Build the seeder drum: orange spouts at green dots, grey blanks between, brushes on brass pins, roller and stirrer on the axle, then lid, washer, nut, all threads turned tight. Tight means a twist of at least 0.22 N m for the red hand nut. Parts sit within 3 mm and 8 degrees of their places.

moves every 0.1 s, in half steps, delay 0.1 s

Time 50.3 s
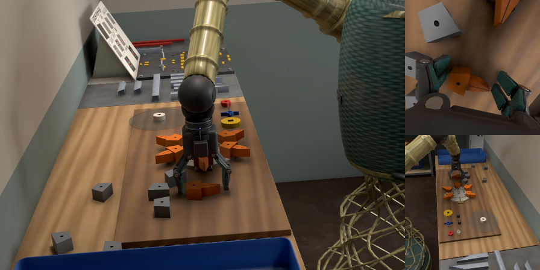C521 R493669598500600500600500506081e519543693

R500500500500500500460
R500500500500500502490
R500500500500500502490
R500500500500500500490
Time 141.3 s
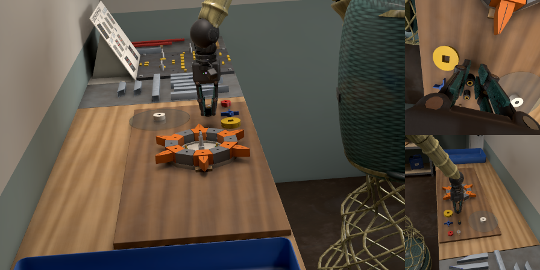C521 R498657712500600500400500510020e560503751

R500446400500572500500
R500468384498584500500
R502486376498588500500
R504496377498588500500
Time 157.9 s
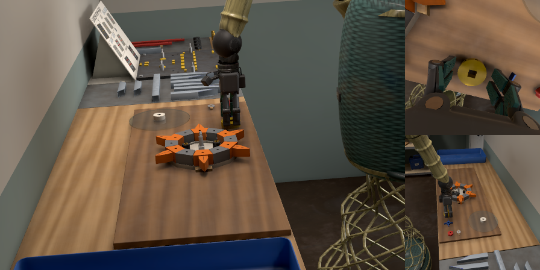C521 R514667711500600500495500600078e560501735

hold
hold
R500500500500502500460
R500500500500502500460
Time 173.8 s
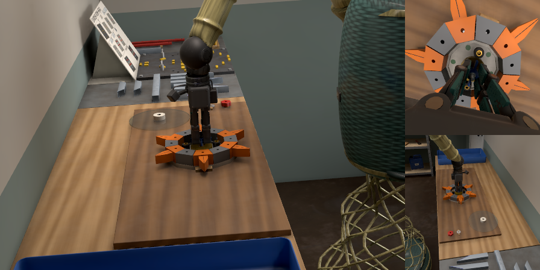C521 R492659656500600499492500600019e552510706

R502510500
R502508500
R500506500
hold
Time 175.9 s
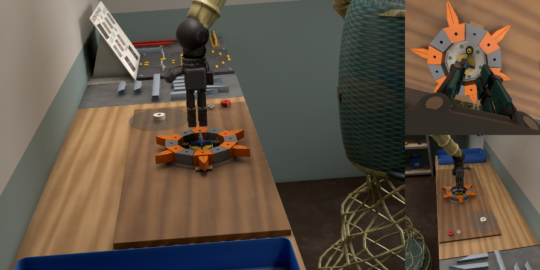C521 R488646665500600500493500600036e557504716

R453512603
R449522613502504500500e470514568
R447524616e468518567
R446526618502504500500
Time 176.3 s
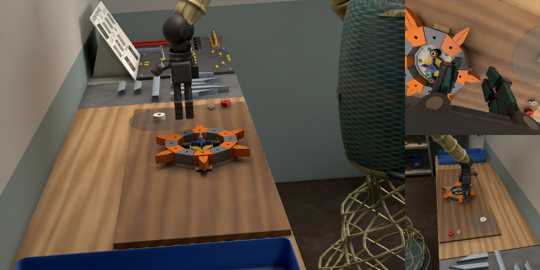C521 R477650688500600500495500600056e551507731

R446526620
R446526618502502500500
R447526616502504500500
R448526611
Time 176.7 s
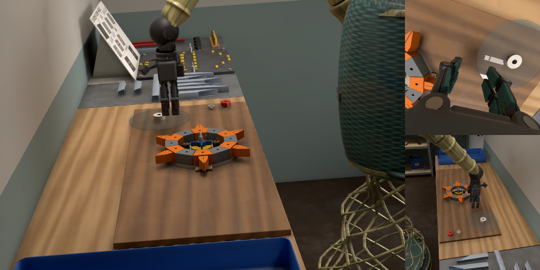C521 R467655711501600500497500600056e546511742

R454524597502502502500e477528559
R464520577502502502500
R476516555
R486512532
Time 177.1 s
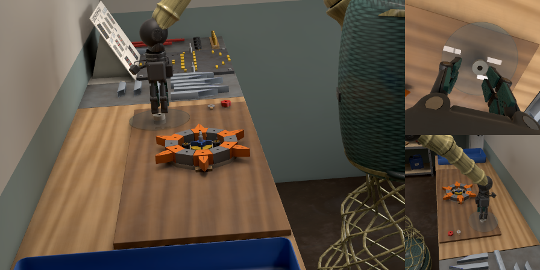C521 R458660731501600500499500600056e540518757

R492506513
hold
hold
hold
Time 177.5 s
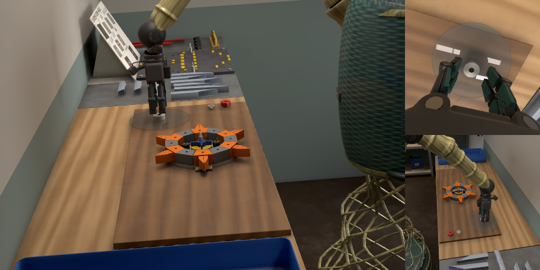C521 R457661733500600500499500600056e539519757

hold
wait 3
R500504498
R501510496
R500520498
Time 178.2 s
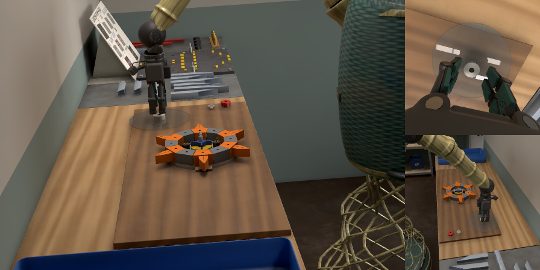C521 R457662733500600500499500600056e539519757

R500526498
R502522498
R500514500
R500506500
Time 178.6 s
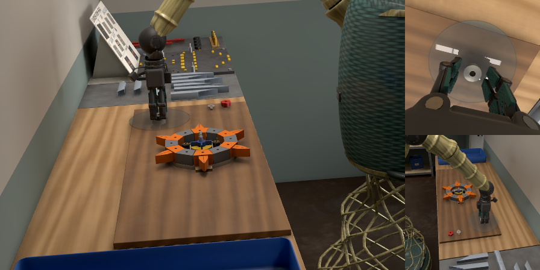C521 R457666733500600500499500600056e537521756

hold
R500500500500502500460
R500498500500502500460
R500498500500500500460
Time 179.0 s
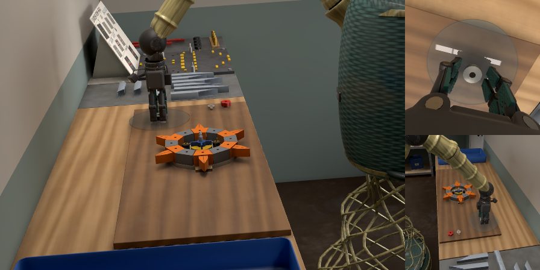C521 R457667733500600500500500600054e536522756

R500500500500500500465
hold
R500500498
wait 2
R502488498
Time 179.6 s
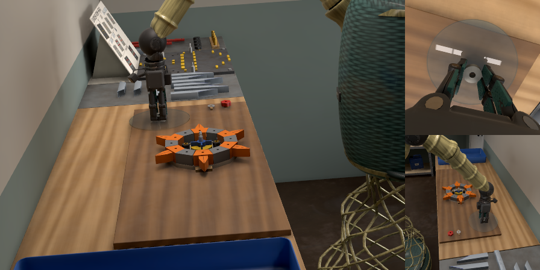C521 R457667733500600500500500600035e536522756

R503474494
R507450483
R514432468500498500500
R526424446
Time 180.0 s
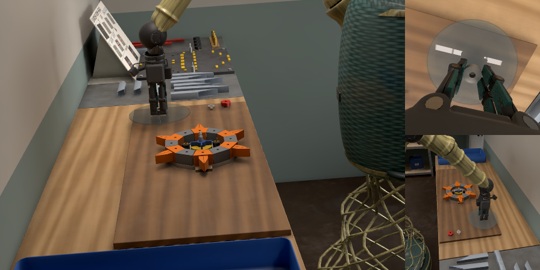C521 R458660730500600500500500600035e539519755

R533430427e544460469
R541450408e534466457
R545470394500498498500
R550488389
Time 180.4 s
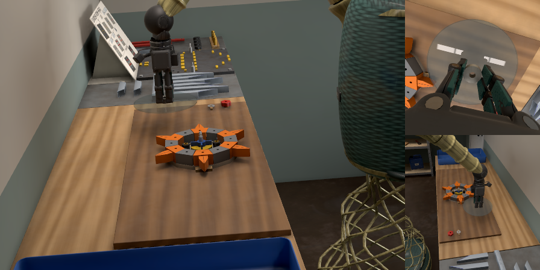C521 R466647714500600500499500600035e548510748

R551496387498498500500
R551500387498496500500
R550498389
R550500389
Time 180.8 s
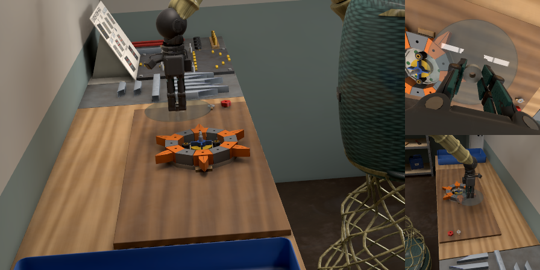C521 R478646687500600501497499600035e554505728

R548500389
R547500395498498500500e515498440
R541500406e513500450
R534500425498498500500e509502459
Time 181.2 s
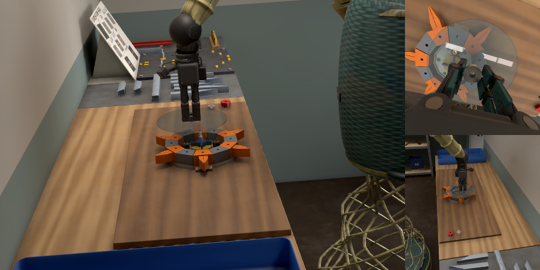C521 R487646667500600501496499600035e557504717

R524502443e506504469
R514506466e500504480
R507508483e496504489
R503504494e496504497
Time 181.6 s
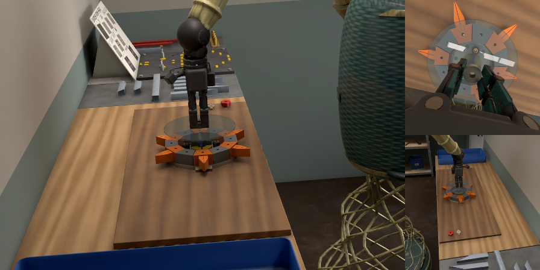C521 R491648657500600500495500600035e558505709

hold
R500498500
hold
hold
R500502500
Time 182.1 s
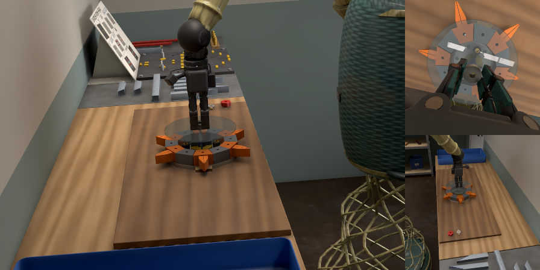C521 R491648656500600500495500600035e558505709

R502506500
R502510500
R500510500
R500510500
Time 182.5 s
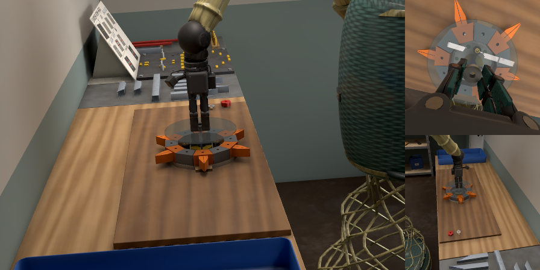C521 R491649656500600500495500600035e557506708

R500508500
R500508500
R500510500
R500510500
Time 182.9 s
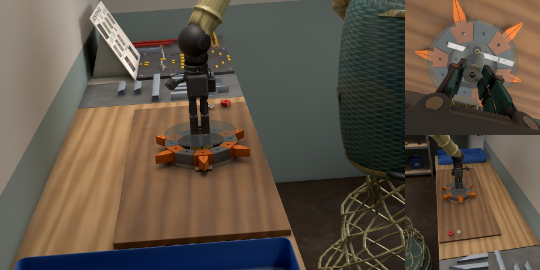C521 R491651656500600500495500600035e556506707

R502510500
R502508500
R500508498
R500508500
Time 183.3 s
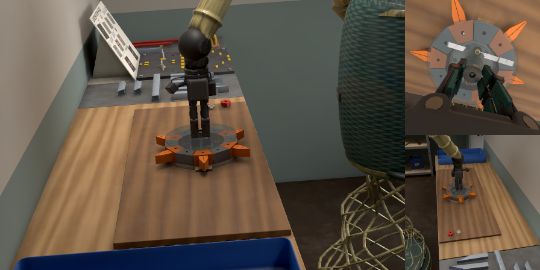C521 R491654656500600500495500600035e555507707

R500508500
R500508500
R500508500
hold
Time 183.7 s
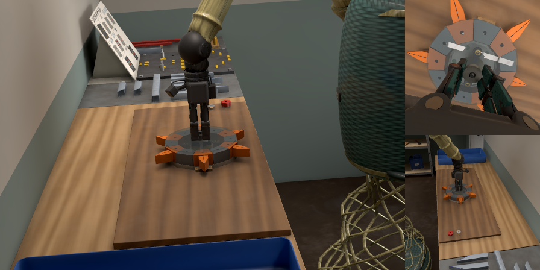C521 R491656656500600500495500600035e554508706

hold
R502500500
hold
R500500498500500500513
hold
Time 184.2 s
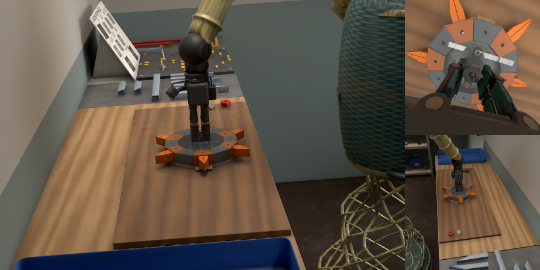C521 R491657656500600500495500600035e554509705

R500500500
hold
hold
R500488500
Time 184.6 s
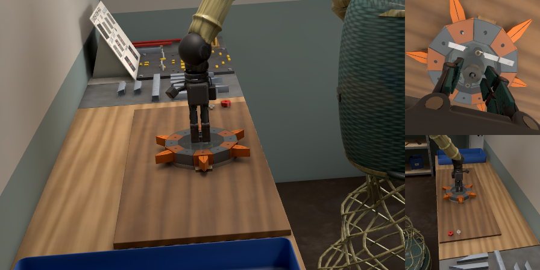C521 R491657656500600500495500600048e554509705

R502476502
R502464511500496502500
R502462523500488500500
R502476543500478500500
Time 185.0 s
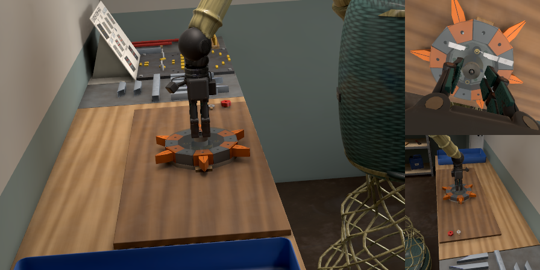C521 R491652657500600500494500600048e556506708

R504492568500470500492
R506498592500458500500
R509498611502450500500e493496619
R510500624502444500500e496500633
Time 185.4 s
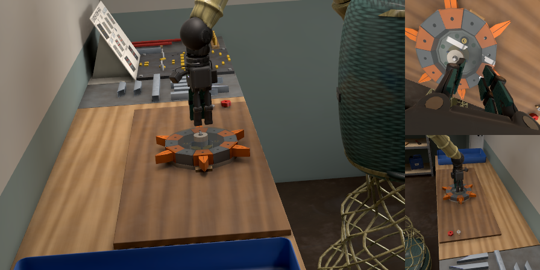C521 R492649671500600500472500596040e557504723

R510500626500442498500
R510502626502442498500
R510506628502442500500
R510510626502442500500
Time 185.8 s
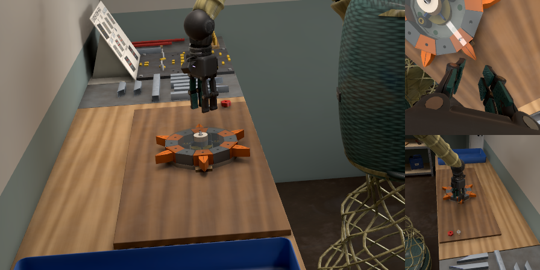C521 R495649698500600500434500575040e557505753

R510518628502442500500e518534635
R508526627502444500500e521542632
R508532627502444500500e524548626
R509532621504444501500e528550617
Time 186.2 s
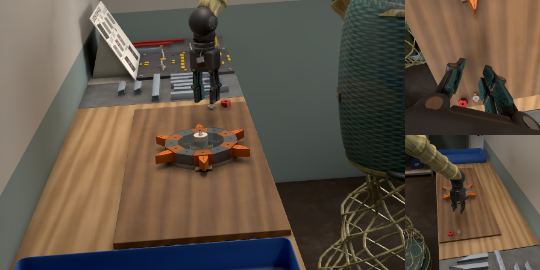C521 R497653725500600499409500541040e562512783

R509532609504450501500
R508530589502460498500
R504524566502470498500
R501516539504482501500
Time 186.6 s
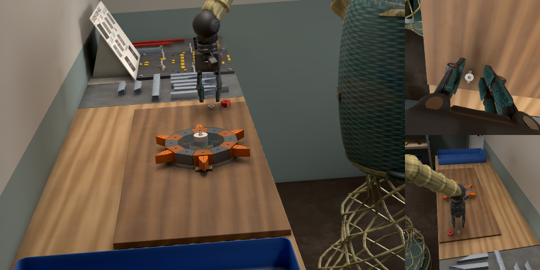C521 R499660748500600499400500505040e568523806

R501510518502490500500
R501502506502496500500
hold
hold
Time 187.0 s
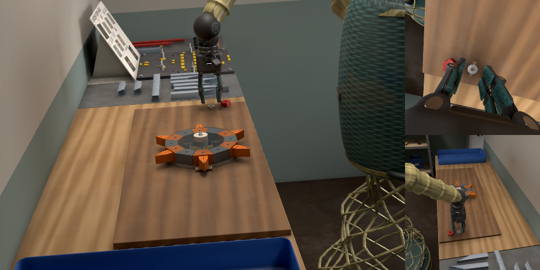C521 R499662754500600500400500495040e569525811

hold
R500504498
R501510496
R501518496
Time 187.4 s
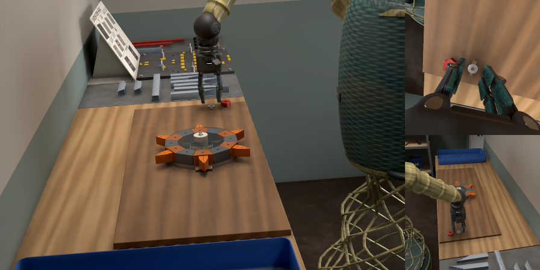C521 R499663754500600500400500495040e569525810

R501524496e484510499
R500522498
R500514500
hold
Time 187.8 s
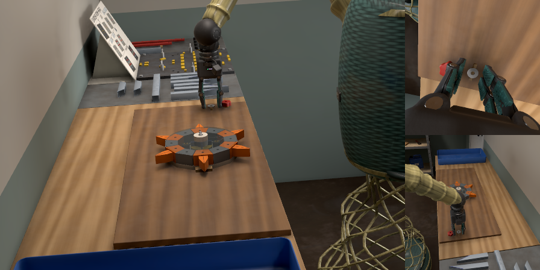C521 R499668753500600500400500495040e566527809

hold
R500500498500500500474
hold
R500500500
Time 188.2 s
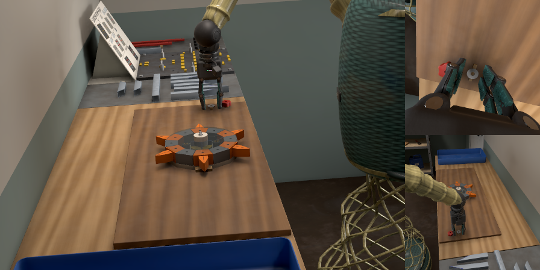C521 R499668753500600500400500495034e565527809

hold
hold
hold
R501488496
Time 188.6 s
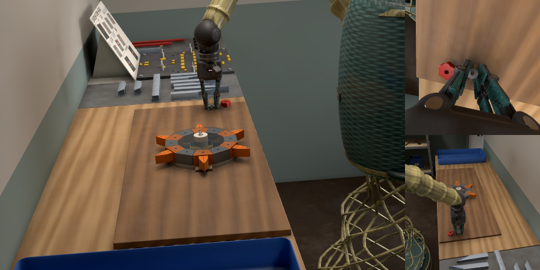C521 R499668753500600500400500495019e565527809

R500470488
R498444467
R496426444
R494428418e503468462
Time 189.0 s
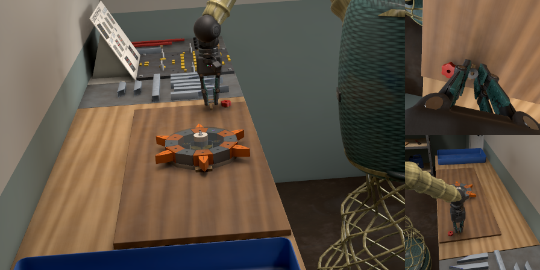C521 R499662750500600500400500495019e568524808

R492440395e481470446
R491464381e458472426
R489484370e445478411
R490498364e440486404
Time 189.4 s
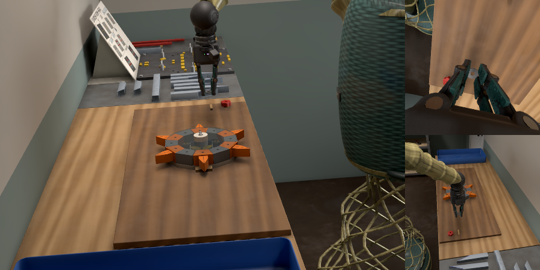C521 R498649730500600501400500495019e565517795

R489500366
R489502368
R489502366
R491502366e452504404
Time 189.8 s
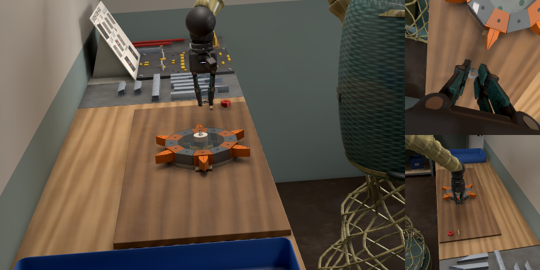C521 R495649698500600501400500495019e550513767

R491500366
R490500374
R491502382
R493504403
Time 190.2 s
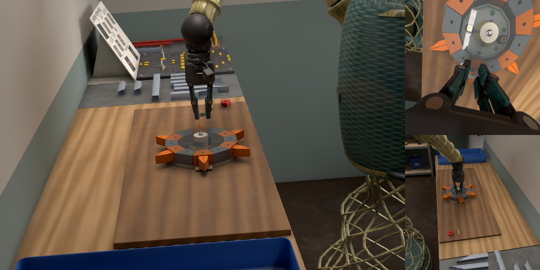C521 R493648674500600502400500495019e543514751

R494504430
R497510459
R498516477
R499512492e488510500
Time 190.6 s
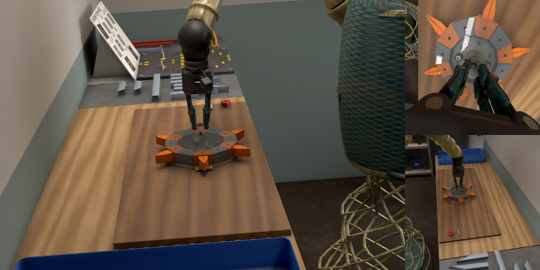C521 R492650658500600501400500495019e539516738

Re493506507
R500500502498500500500
R500500500
hold
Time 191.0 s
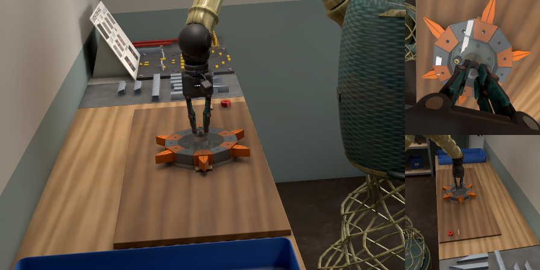C521 R492651657500600500400500495019e538517738

R500502498
R501504496
R501506496
R500508498
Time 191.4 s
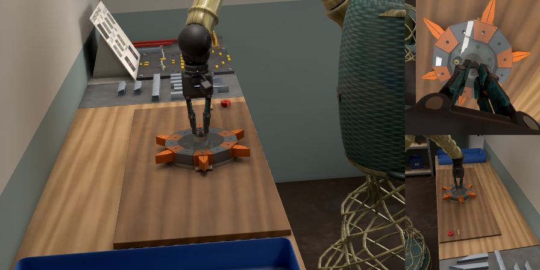C521 R492652656500600500400500495019e537518737

R500508500
R500508500
R500508500
R500506500
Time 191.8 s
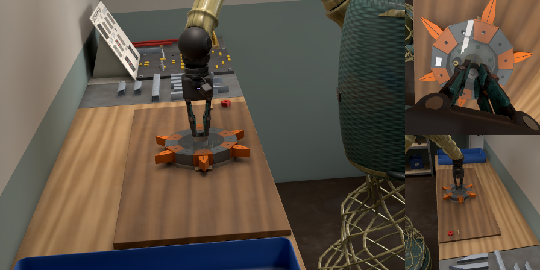C521 R492654656500600500400500495019e537519736

R500504500
hold
hold
R502500500500500500511
hold
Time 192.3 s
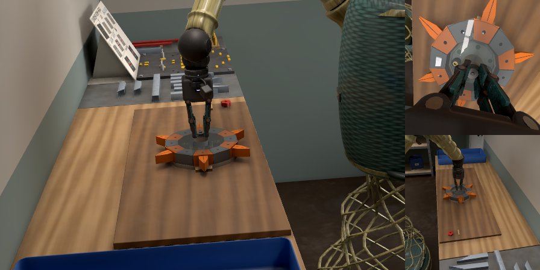C521 R492654656500600500400500495019e536519736

hold
hold
R500496500
R500484500
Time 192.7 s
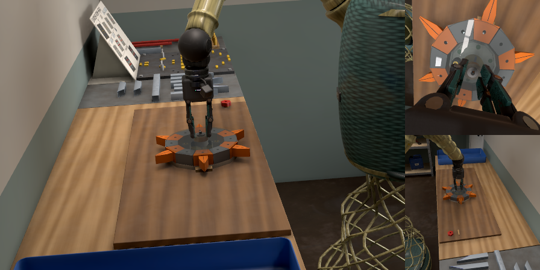C521 R492654656500600500400500495030e537519737

R501476508
R504476521500502500500
R509484542500506500500
R512494567500510500500
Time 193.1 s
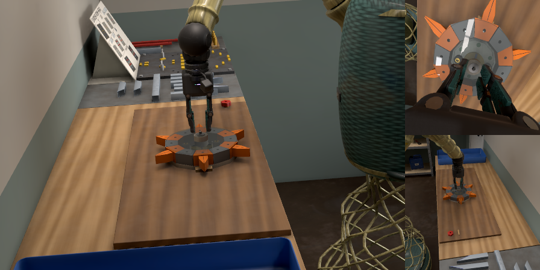C521 R492650658500600500400500496030e539517739

R518502591500512500522
R523510612500514500500
R523512622500514500500e539484580
R524514624502516500500e538490582
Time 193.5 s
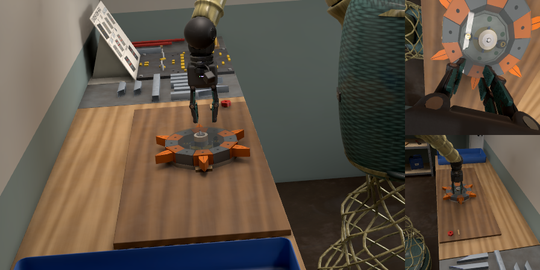C521 R496650677500600500400500504050e546512752

R524516626502516500500e543490579
R524516626502516498500
R524516626502516498500
R524516628502516500500
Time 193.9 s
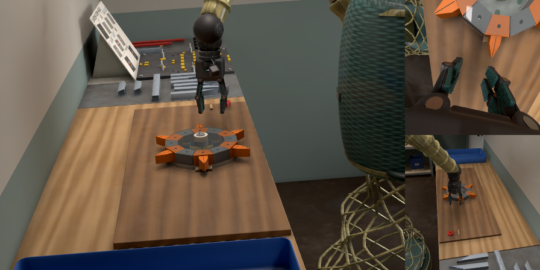C521 R502654707500600499402500518052e558510774

R524516628502516500500e554500575
R524514626502516500500e553506577
R525516622502516498500
R522516618502514498500
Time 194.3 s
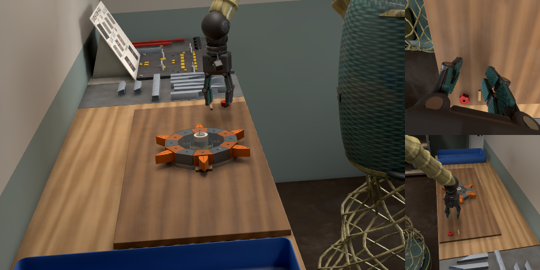C521 R507657731500600499404500528052e567511787

R519514601504512501500
R514512580504510501500
R509508552502508498500e520506524
R505506529502504498500e510506514
